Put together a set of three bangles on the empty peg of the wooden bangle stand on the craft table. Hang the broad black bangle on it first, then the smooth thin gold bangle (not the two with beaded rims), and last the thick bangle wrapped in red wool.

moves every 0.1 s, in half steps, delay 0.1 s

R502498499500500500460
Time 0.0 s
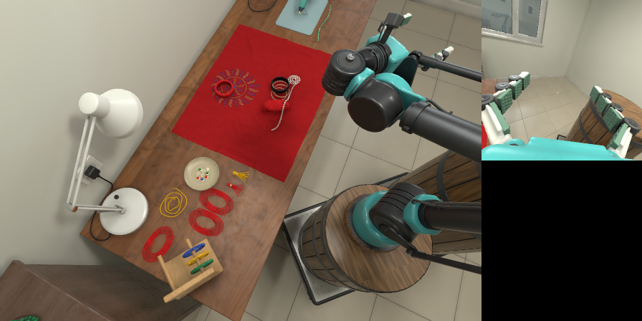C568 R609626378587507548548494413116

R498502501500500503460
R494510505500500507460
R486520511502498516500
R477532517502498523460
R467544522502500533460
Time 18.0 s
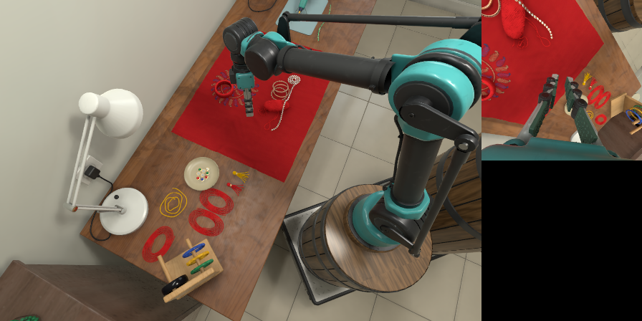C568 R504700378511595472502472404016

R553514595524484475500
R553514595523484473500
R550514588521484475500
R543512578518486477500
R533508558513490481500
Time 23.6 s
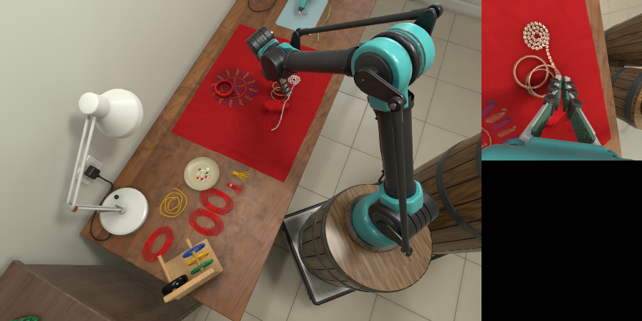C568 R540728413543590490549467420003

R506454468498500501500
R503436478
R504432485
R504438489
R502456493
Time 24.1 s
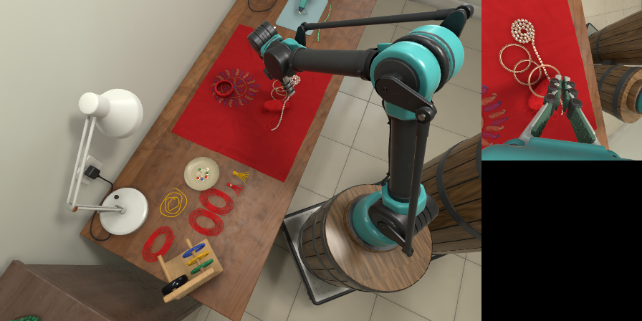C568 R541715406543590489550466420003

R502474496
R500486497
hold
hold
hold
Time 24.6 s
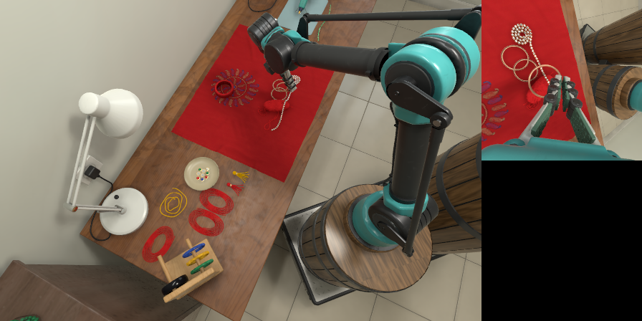C568 R542709405543590489550466420003

R497496492500498503500
R491496484496494505500
R481494471490488510500
R470494460486482515500
R459492444481476521500
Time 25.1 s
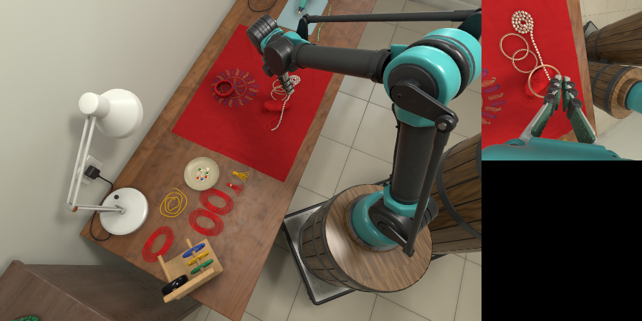C568 R538708400539591487557465426003

R449490431477470527500
R442490421474466529500
R437490417472464533500
R436490416473464535500
R436488416473464535500
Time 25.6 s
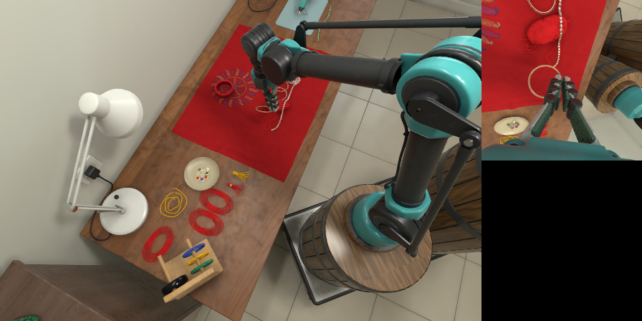C568 R522707380521595476584470455003

R436488416473464535500
R436488416473464537500
R434488414474464539500
R436488413476464538500
R436488413476464538500
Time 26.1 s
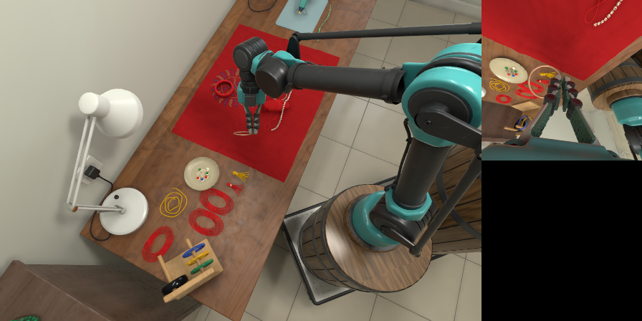C568 R504704357502591458600495493003

R434488414475466541500
R433488413475468541500
R432488411477468539500
R433488413478470538500
R435488411478472538500
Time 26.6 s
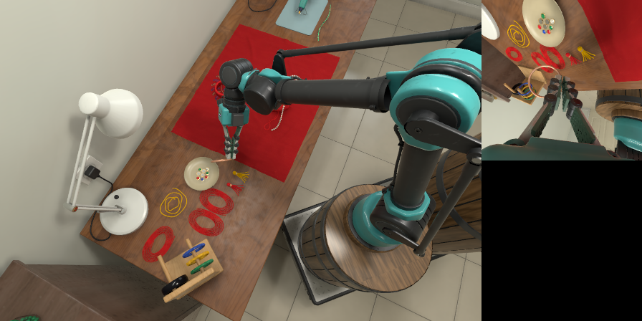C568 R486702333488578438592532522003

R435488411478472538500
R434488414477474537500
R436490416479476535500
R441490419480480534500
R450492432481484529500
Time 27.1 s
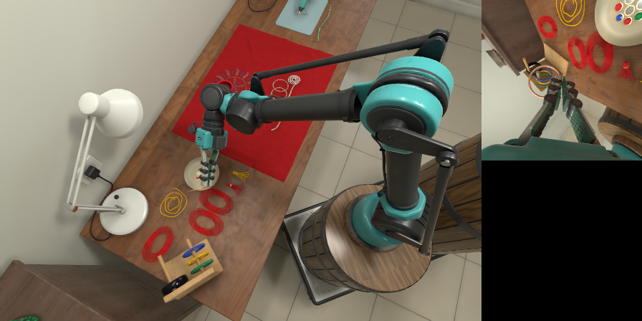C568 R467699310483559421569564534003

R463492450485488521500
R477494469491492514500
R487496482494496509500
hold
R500496497
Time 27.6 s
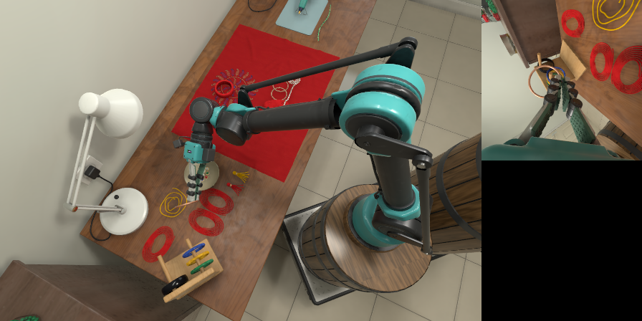C568 R460699300482549415555577532003

hold
hold
R492500486498498501500
R479504468496494505500
R464508447493492508500
R453510433490490510500
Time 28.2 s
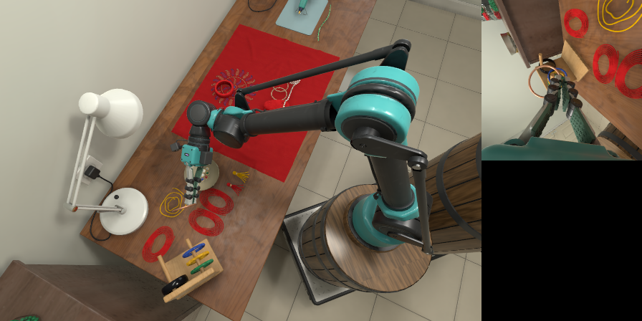C568 R457699296483547414553578532003

R443512423489488513500
R440514418489488513500
R444518420488488511500
R451522427490490510500
R469532448493494508500
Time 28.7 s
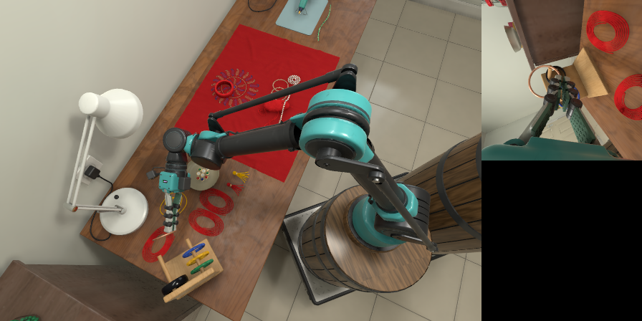C568 R442704276489537408542586530003

R487540469
R501536477
R509526471
R517512465503498500500
R523502461503496500500
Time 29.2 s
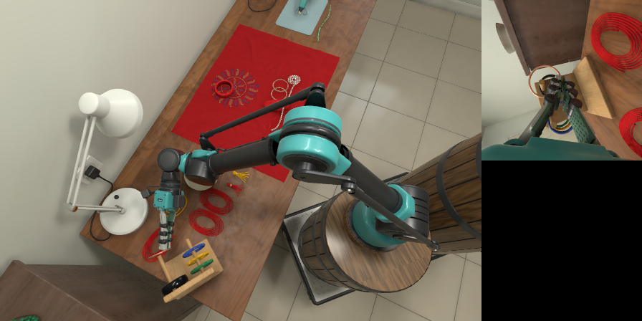C568 R438714265491534406538588528003

R526498458500496500500
R525498457500496500500
R525498457500496500500
R524498462500496500500
R518504474
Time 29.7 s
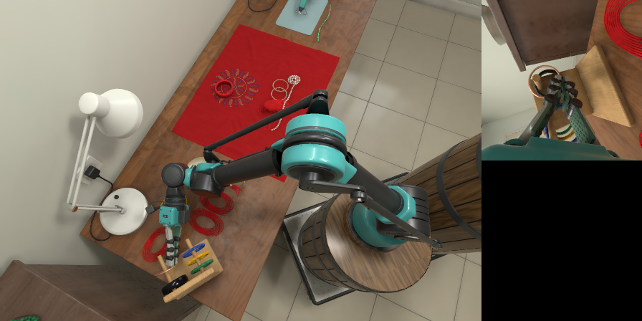C568 R444715254494535406537588530003

R512510486
R506506495
hold
hold
hold
hold
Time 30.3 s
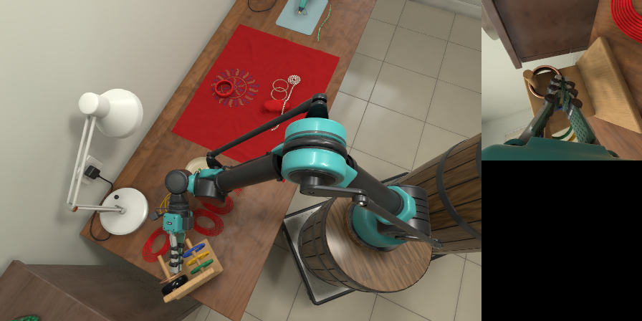C568 R447716250495535406537588530003

R503498500
hold
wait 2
R502496499501498502510
R502496499501498502507
R502496499500500500500
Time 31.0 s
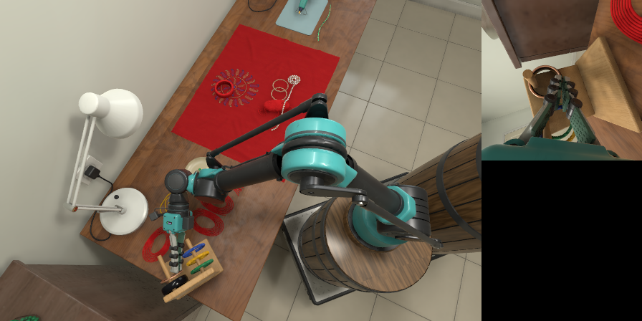C568 R447717251496535406536588531003

hold
hold
hold
R501496504
R497492517
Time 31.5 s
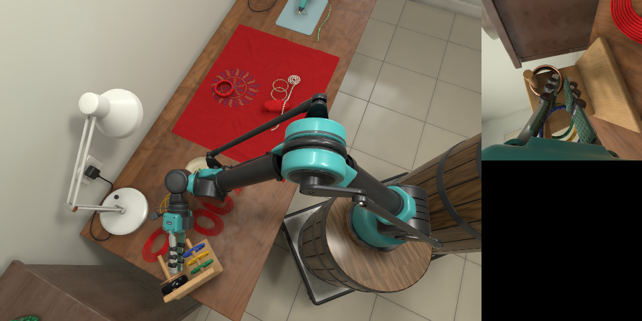C568 R447716251495535406537588531013

R494486529
R492484536
R494478542
R499468553
R506462565503502500516
